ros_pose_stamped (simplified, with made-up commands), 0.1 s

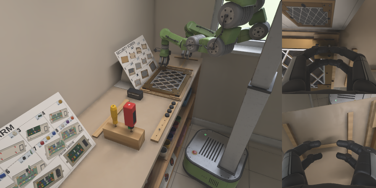R 460 -196 70, 0 0 -100, -10 100 0, 36, tips 18 -26 131, 18 26 131, -18 26 131, -18 -26 131. L 560 3 45, 0 0 -100, 21 -98 0, 3, tips 18 10 131, 18 -9 131, -18 -6 130, -18 6 130. Base. Camera -119 1158 676, 52 -64 -56, -79 -61 -3
right_pose: {position: {x: 0.4595, y: -0.1959, z: 0.0695}, orientation: {x: -0.049, y: 0.999, z: -0.001, w: 0.000}}
right_gripper: {position: 0.0356}
right_thumb: {thumb_x: 0.0184, thumb_y: -0.0259, thumb_z: 0.1310}
right_index: {index_x: 0.0184, index_y: 0.0257, index_z: 0.1306}
right_middle: {middle_x: -0.0184, middle_y: 0.0261, middle_z: 0.1306}
right_ring: {ring_x: -0.0184, ring_y: -0.0257, ring_z: 0.1307}
left_pose: {position: {x: 0.5603, y: 0.0029, z: 0.0449}, orientation: {x: -0.994, y: -0.105, z: -0.001, w: 0.000}}
left_gripper: {position: 0.0028}
left_thumb: {thumb_x: 0.0184, thumb_y: 0.0098, thumb_z: 0.1309}
left_index: {index_x: 0.0184, index_y: -0.0090, index_z: 0.1311}
left_middle: {middle_x: -0.0184, middle_y: -0.0062, middle_z: 0.1296}
left_ring: {ring_x: -0.0184, ring_y: 0.0061, ring_z: 0.1296}
base: {forward: 0.0000, left: 0.0000, turn_left: 0.000}

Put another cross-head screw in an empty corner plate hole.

right_pose: {position: {x: 0.4594, y: -0.1959, z: 0.0696}, orientation: {x: -0.049, y: 0.999, z: 0.000, w: 0.000}}
right_gripper: {position: 0.0358}
right_thumb: {thumb_x: 0.0184, thumb_y: -0.0262, thumb_z: 0.1318}
right_index: {index_x: 0.0184, index_y: 0.0258, index_z: 0.1305}
right_middle: {middle_x: -0.0184, middle_y: 0.0265, middle_z: 0.1305}
right_ring: {ring_x: -0.0184, ring_y: -0.0258, ring_z: 0.1306}
left_pose: {position: {x: 0.5605, y: 0.0028, z: 0.0432}, orientation: {x: -0.994, y: -0.105, z: -0.001, w: 0.000}}
left_gripper: {position: 0.0002}
left_thumb: {thumb_x: 0.0184, thumb_y: 0.0059, thumb_z: 0.1281}
left_index: {index_x: 0.0184, index_y: -0.0032, index_z: 0.1280}
left_middle: {middle_x: -0.0184, middle_y: -0.0023, middle_z: 0.1277}
left_ring: {ring_x: -0.0184, ring_y: 0.0023, ring_z: 0.1277}
